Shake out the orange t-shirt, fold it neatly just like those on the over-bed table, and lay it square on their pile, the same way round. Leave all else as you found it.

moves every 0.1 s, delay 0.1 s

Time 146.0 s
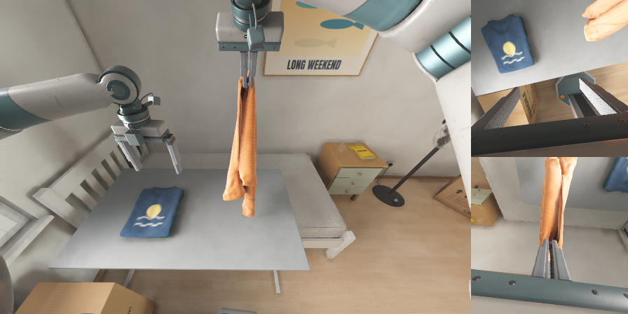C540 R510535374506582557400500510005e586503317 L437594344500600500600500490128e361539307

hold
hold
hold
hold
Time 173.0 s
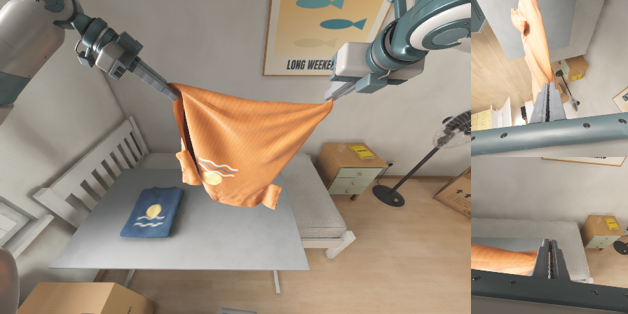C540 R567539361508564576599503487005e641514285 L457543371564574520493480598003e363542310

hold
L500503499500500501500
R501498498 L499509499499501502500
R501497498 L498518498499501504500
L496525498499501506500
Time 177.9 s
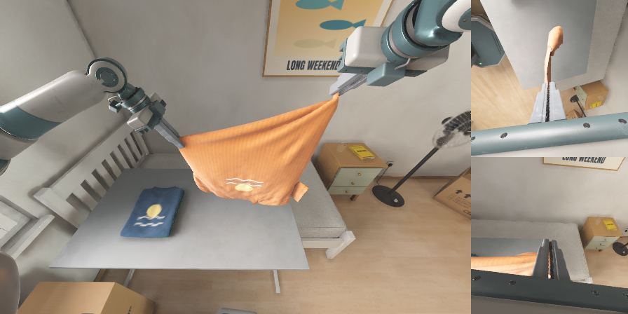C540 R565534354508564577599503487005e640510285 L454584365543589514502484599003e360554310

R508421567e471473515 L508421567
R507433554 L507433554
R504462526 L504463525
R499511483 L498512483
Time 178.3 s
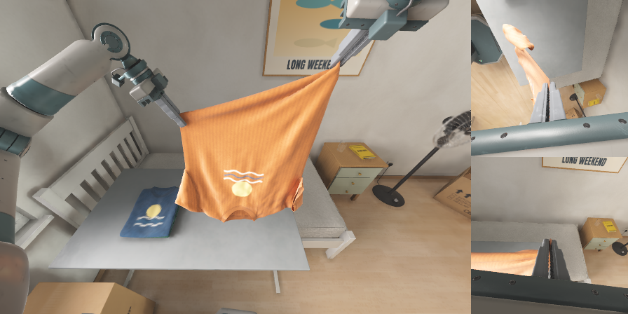C540 R566515370508566575599503487005e632503286 L456565380543589512503486599003e373544319

R495551447 L494553448e464528469
R493576428 L492577429e453537456
R495564441 L494565440
R498540467 L497539465
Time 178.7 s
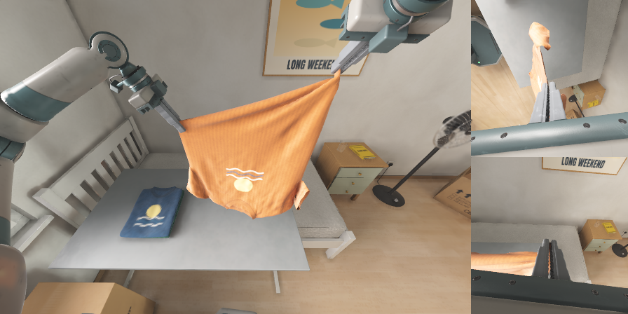C540 R565531355508563577599503487005e640509284 L454582366542589515502483599003e361552310

R502511499 L501510497
R504494521 L503494519
R504487527 L504487526
R503486522 L503487522
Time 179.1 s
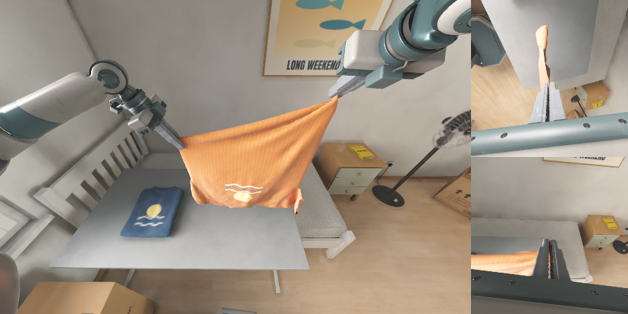C540 R565534356508565576599503487005e639510285 L454584366543589513502485599003e362553311

R502489511 L501490511
L500493503
hold
R500498498
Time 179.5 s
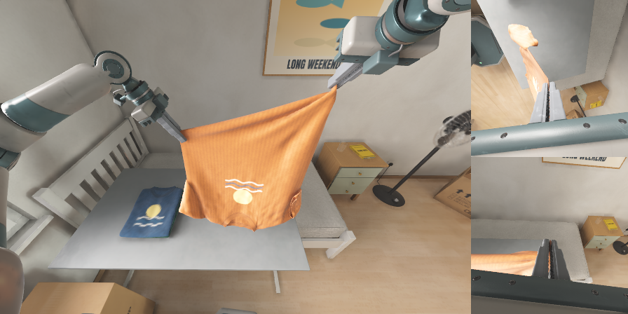C540 R566531360508565576599503487005e638510285 L455581370543589513502484599003e363552312

hold
hold
hold
hold
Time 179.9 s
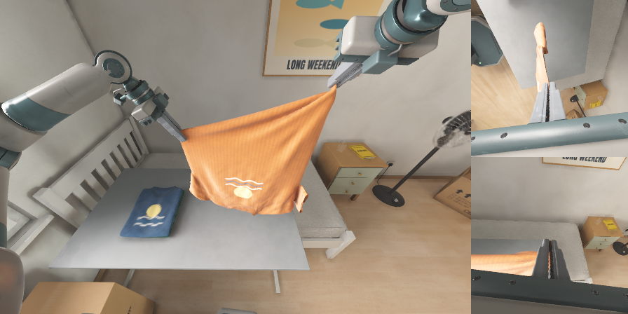C540 R566531361508564576599503487005e638510285 L455581371543589513502484599003e364552312

hold
hold
R500498497
R500499497 L500498498
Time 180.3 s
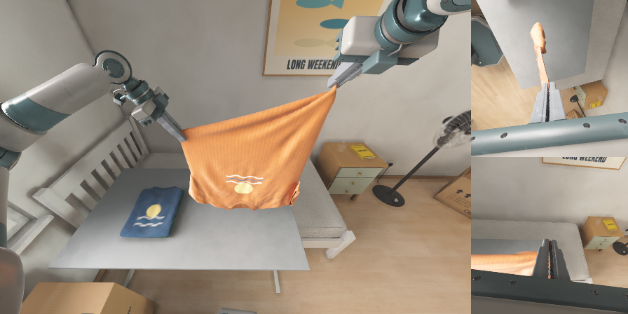C540 R566531361508564576599503487005e638510286 L455581370543589513502484599003e364552312

hold
hold
hold
hold
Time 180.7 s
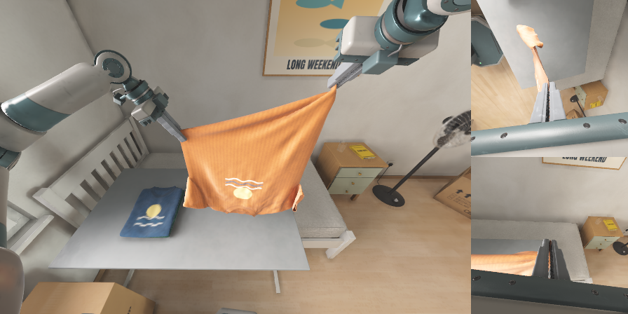C540 R566531360508564576599503487005e638510285 L455581370543589513502484599003e364552312

hold
hold
hold
hold
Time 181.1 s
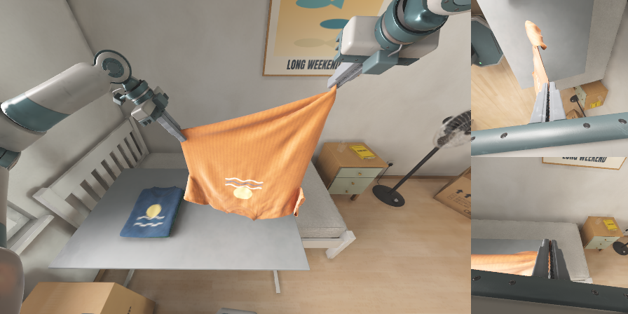C540 R566531360508564576599503487005e638510285 L455581370543589513502484599003e364552312

hold
hold
hold
hold
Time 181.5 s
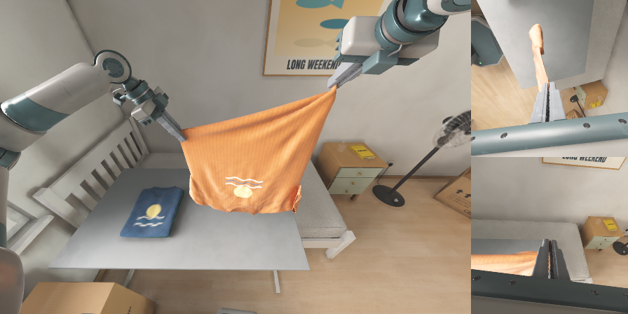C540 R566531360508564576599503487005e638510285 L455581370543589513502484599003e364552312

hold
hold
hold
hold
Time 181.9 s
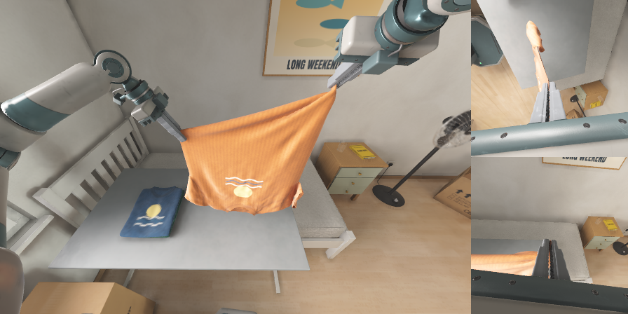C540 R566531360508564576599503487005e638510285 L455581370543589513502484599003e364552312

hold
hold
hold
hold
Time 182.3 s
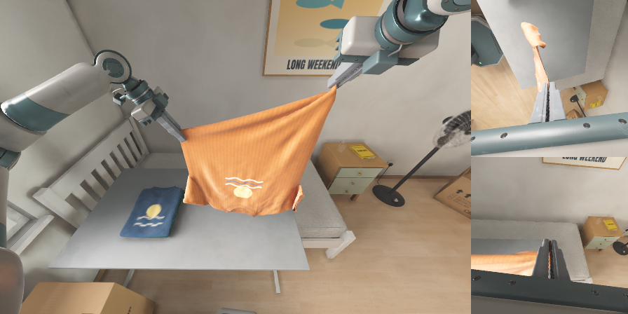C540 R566531360508564576599503487005e638510285 L455581370543589513502484599003e364552312

hold
hold
hold
hold
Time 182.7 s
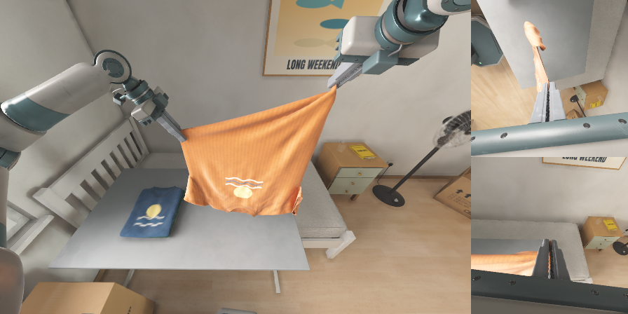C540 R566531360508564576599503487005e638510285 L455581370543589513502484599003e364552312

hold
hold
hold
hold
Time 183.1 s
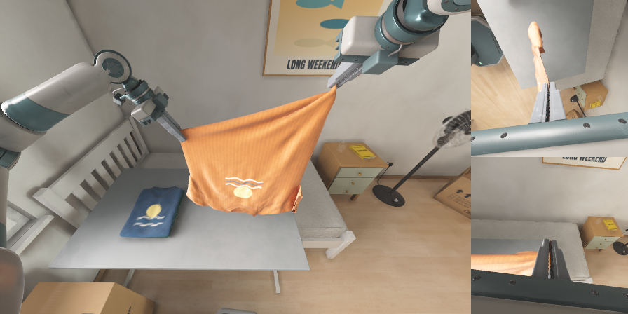C540 R566531360508564576599503487005e638510285 L455581370543589513502484599003e364552312

hold
hold
hold
hold
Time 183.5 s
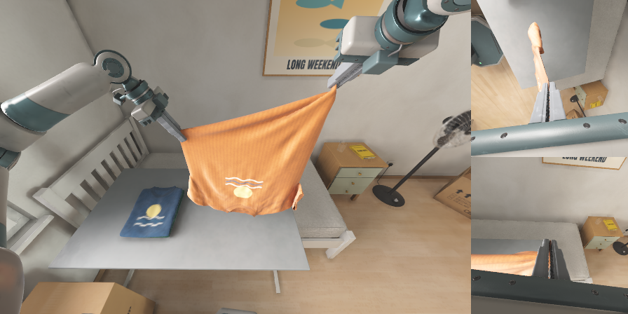C540 R566531360508564576599503487005e638510285 L455581370543589513502484599003e364552312

hold
hold
hold
hold
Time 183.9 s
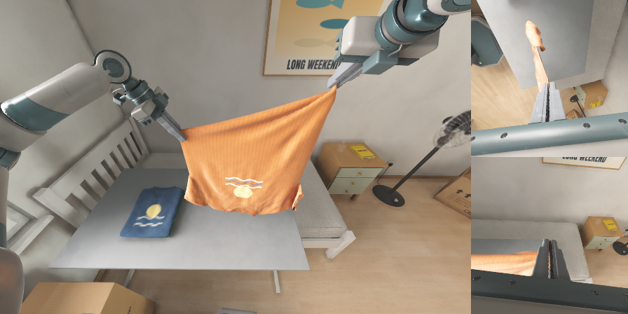C540 R566531360508564576599503487005e638510285 L455581370543589513502484599003e364552312

hold
hold
hold
hold
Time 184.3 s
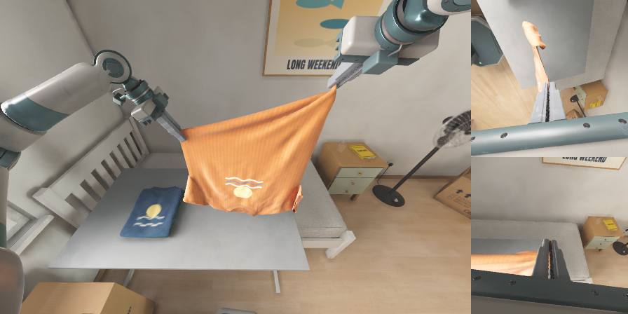C540 R566531360508564576599503487005e638510285 L455581370543589513502484599003e364552312

hold
hold
hold
hold
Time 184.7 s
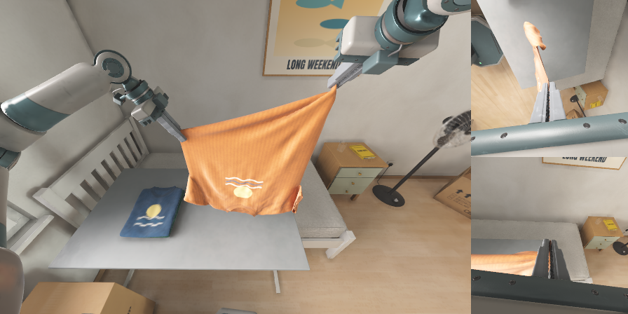C540 R566531360508564576599503487005e638510285 L455581370543589513502484599003e364552312

hold
hold
hold
hold
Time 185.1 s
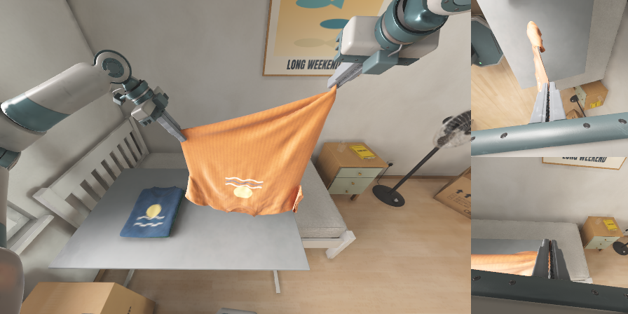C540 R566531360508564576599503487005e638510285 L455581370543589513502484599003e364552312

hold
hold
hold
hold
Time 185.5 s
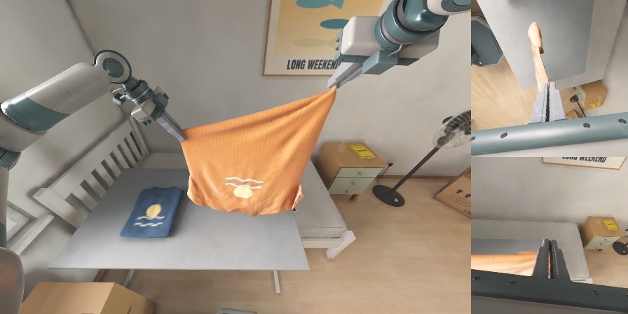C540 R566531360508564576599503487005e638510285 L455581370543589513502484599003e364552312

hold
hold
hold
hold
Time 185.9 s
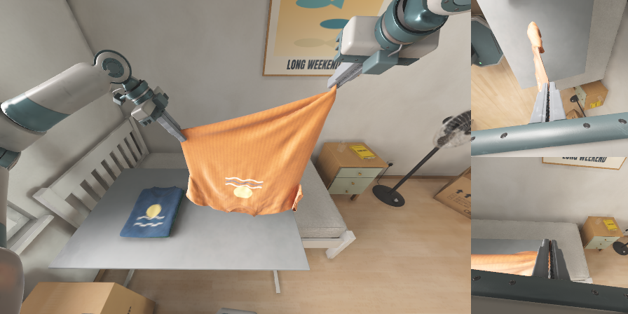C540 R566531360508564576599503487005e638510285 L455581370543589513502484599003e364552312

hold
hold
hold
hold
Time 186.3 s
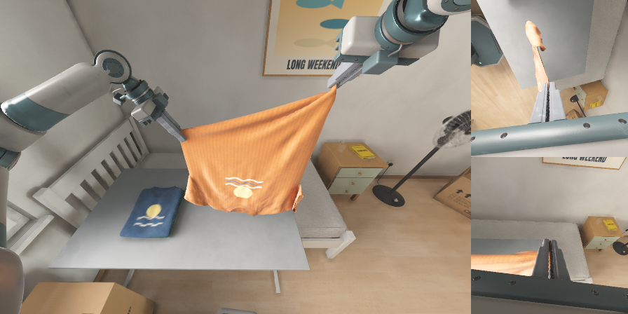C540 R566531360508564576599503487005e638510285 L455581370543589513502484599003e364552312

hold
hold
hold
hold
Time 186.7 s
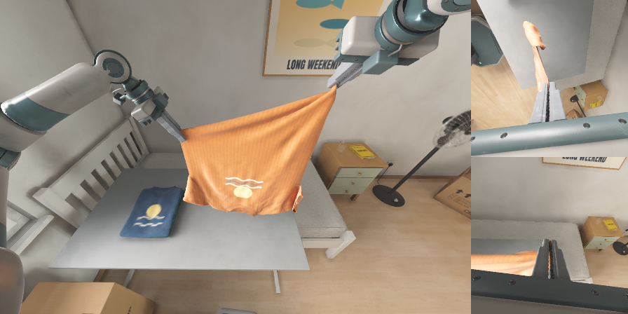C540 R566531360508564576599503487005e638510285 L455581370543589513502484599003e364552312

hold
B501497496
B505488485
B510476470
B515463454
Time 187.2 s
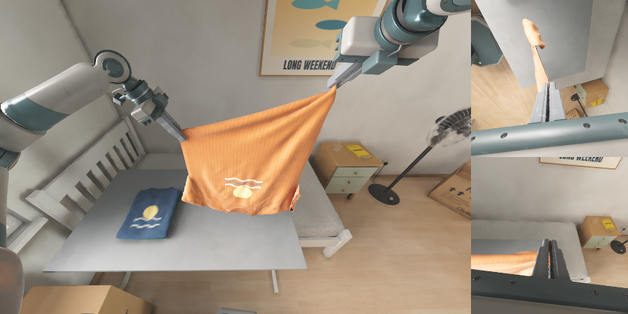C540 R566530361509564576599502487005e642510286 L455581371544589513502484599003e367552313

R513502501 B518452441
B520444432
B521440427
B521440426
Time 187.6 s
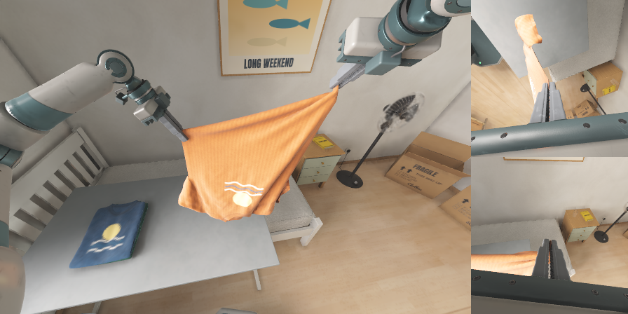C540 R567531360508565576599503487005e639511283 L456581370543590513502485599003e364551312

B520444430
B518451438
B515460449
B511471464
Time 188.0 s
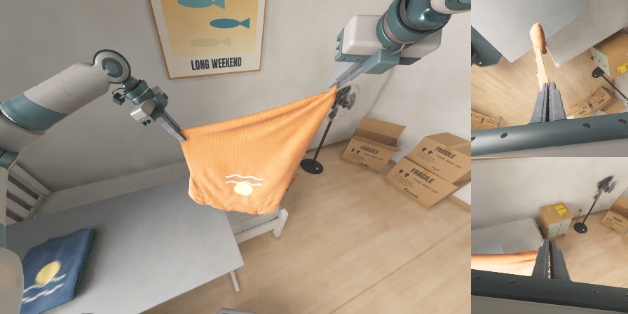C540 R565531360507564576599503488005e637510285 L454581370542590513502484599003e362552311

B506485480
hold
hold
hold
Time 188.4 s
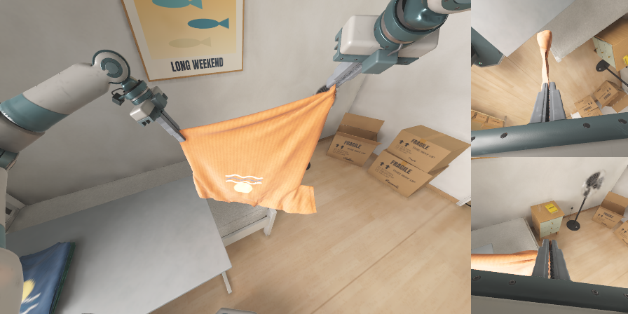C540 R564531360508564576599503488005e637509286 L453581370543589513502484599003e362552311

hold
hold
hold
hold
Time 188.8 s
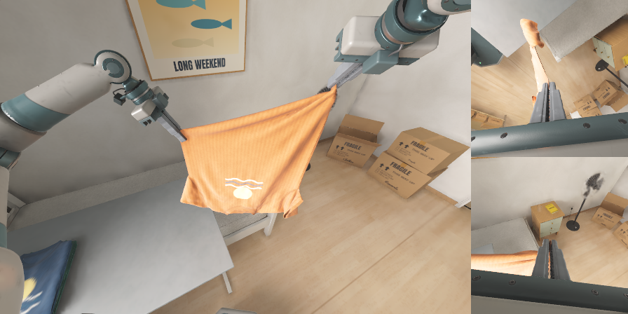C540 R566531360508565576599503487005e638510285 L455581370543589513502484599003e363552312

hold
hold
hold
hold
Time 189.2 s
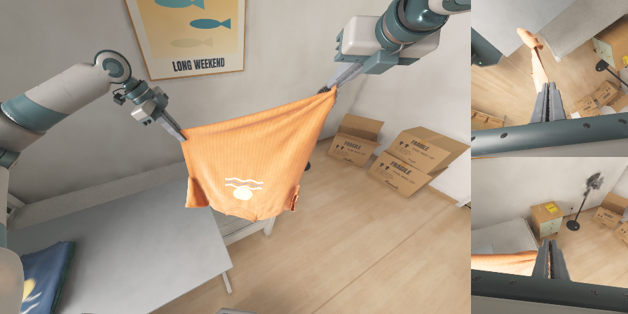C540 R566531360508564576599503487005e639510285 L455581370543589513502484599003e364552312

hold
hold
hold
hold
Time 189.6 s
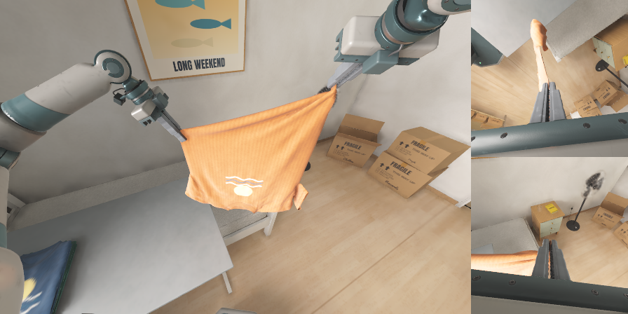C540 R566531360508564576599503487005e638510285 L454581370543589513502484599003e363552312

hold
hold
hold
hold
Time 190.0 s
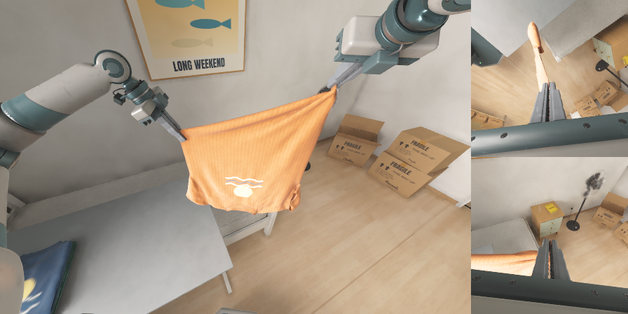C540 R566531360508564576599503487005e639510285 L455581370543589513502484599003e364552312

hold
hold
hold
hold
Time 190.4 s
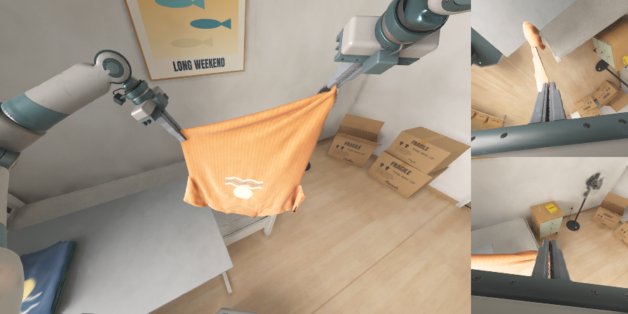C540 R566531360508564576599503487005e638510285 L455581370543589513502484599003e363552312

hold
hold
hold
hold
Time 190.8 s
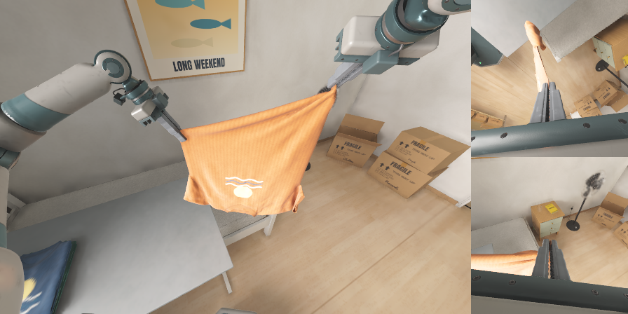C540 R566531360508564576599503487005e638510285 L455581370543589513502484599003e364552312

hold
hold
hold
hold
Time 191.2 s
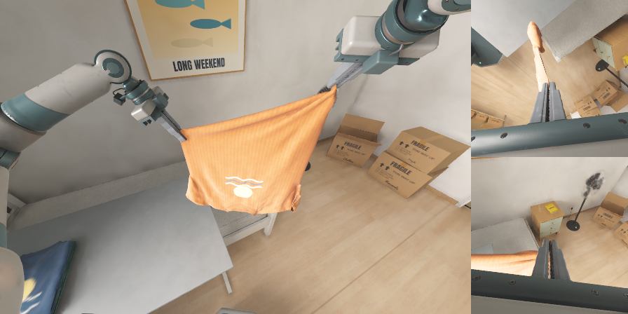C540 R566531360508564576599503487005e638510285 L455581370543589513502484599003e363552312

hold
hold
hold
hold
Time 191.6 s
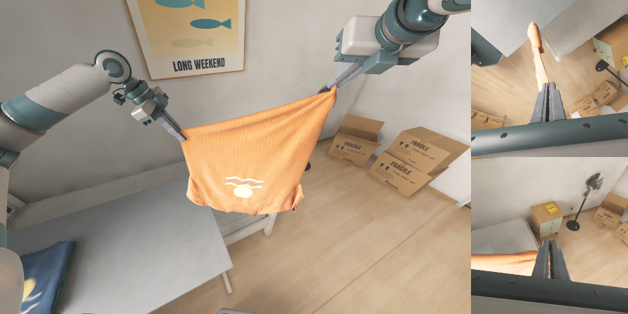C540 R566531360508564576599503487005e638510285 L455581370543589513502484599003e363552312

hold
hold
hold
hold
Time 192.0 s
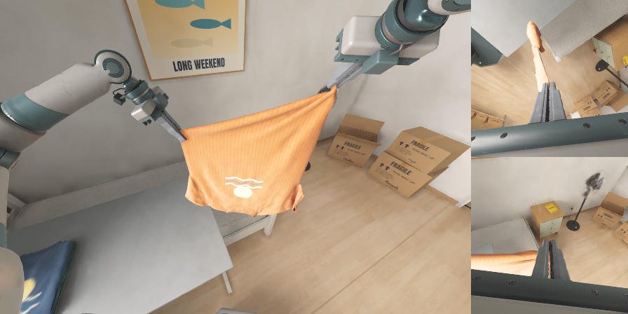C540 R566531360508564576599503487005e638510285 L455581370543589513502484599003e363552312

hold
hold
hold
hold
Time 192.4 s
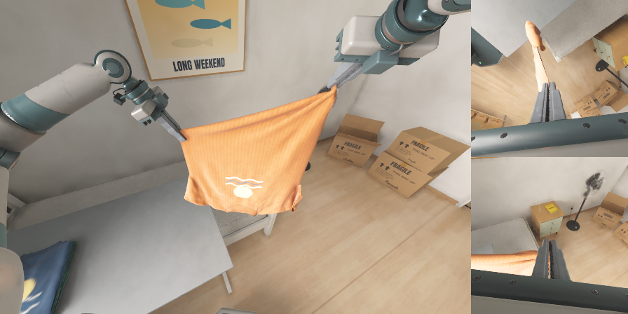C540 R566531360508564576599503487005e638510285 L455581370543589513502484599003e363552312

hold
hold
hold
hold
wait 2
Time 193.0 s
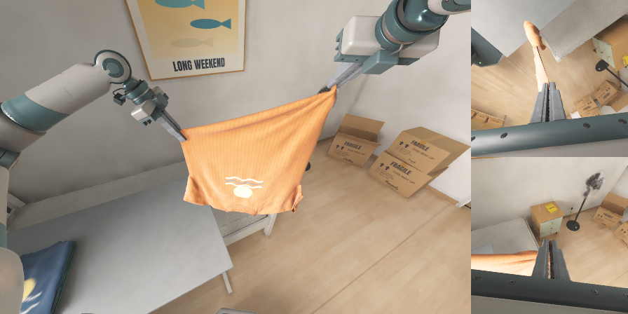C540 R566531360508564576599503487005e638510285 L455581370543589513502484599003e363552312

R499499496499501501500 L499499504501501501500
R496500494499502503500 L498500510503503502500
R493501492498504506500 L496501520504506503500
R490502489497506509500 L495502528506508505500
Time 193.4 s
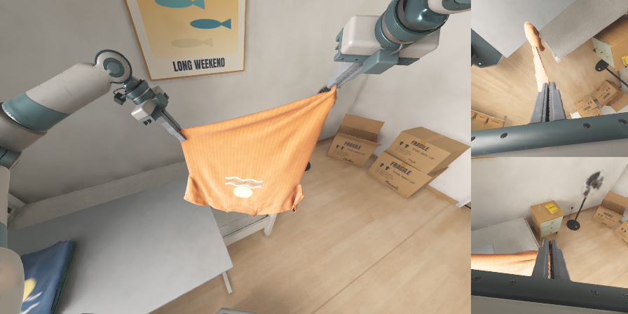C540 R565531359508565575599505486005e638510286 L454581373542590514505482598003e365552313

R486503487495507512500 L494503538508510506500
R482503485494509514500 L494503545510511508500
R478504484493509515500 L494503549511513508500
R476504484493510516500 L495503550512513509500
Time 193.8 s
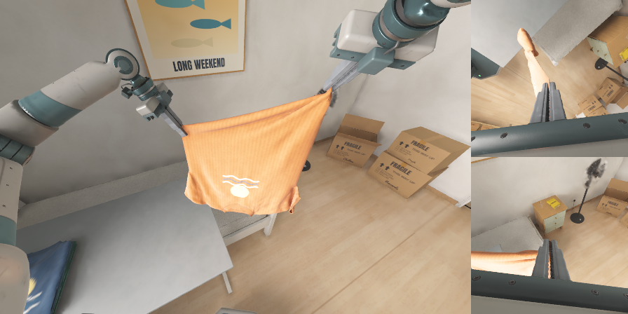C540 R560532356505569572596516478005e635508288 L452582384539591516516476596003e370552319

R474504485493510516500 L496503551512514509500
R472504485493510516500 L498503550512514509500
R471505486493510516500 L500503550512514509500e528496520
R470505486493510516500 L502503550513513509500e529496520
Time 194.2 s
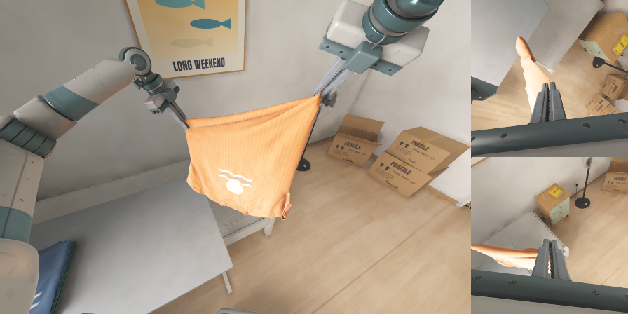C540 R551534352499576566588531465005e631506291 L451584402533592522535467588003e379551325

R469504486493510517500 L503503549513513509500e530494520
R467504485493510517500 L505503548513514509500
R466504487493510517500 L507502546512514509500
R465504488493510516500 L508502545512514509500
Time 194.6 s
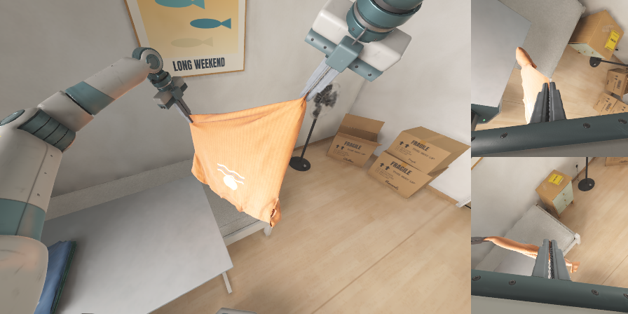C540 R542535348493579561578542454005e626505295 L452585416529592528549461578003e388550331

R463504490493510516500e482497514 L509503544512513509500
R461503492493510516500e482497514 L510503544512513509500
R460504493493510517500 L511503542512514509500
R459504493493509517500 L513502541513514508500
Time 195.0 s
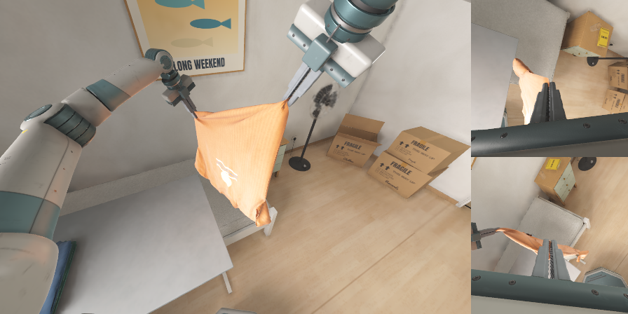C540 R530537346486582556565550443005e620503299 L455586430525590535563457565003e398549336

R459504495493510517500 L514502539513514508500
R458503496493509516500 L515502537512513508500
R461502498494509515500 L514502533511512508500
R465502498495507513500 L513502528510510507500
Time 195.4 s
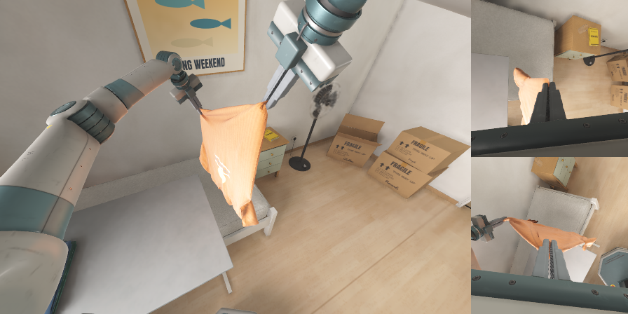C540 R517539345478583552548556432005e613504304 L460587443524588542576456549003e408549340

R472501499496506511500 L510501521509508506500
R479500498497504508500 L509500514507506505500
R487500498 L505499508505504503500
R493499498499501503500
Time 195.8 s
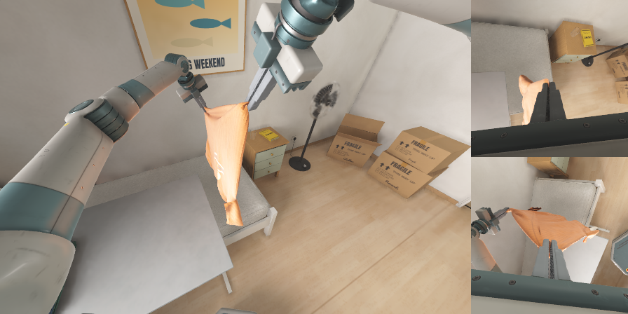C540 R509539345472582550537557427005e609504307 L463588450522585547582458538003e414549341

R498499498
hold
hold
hold
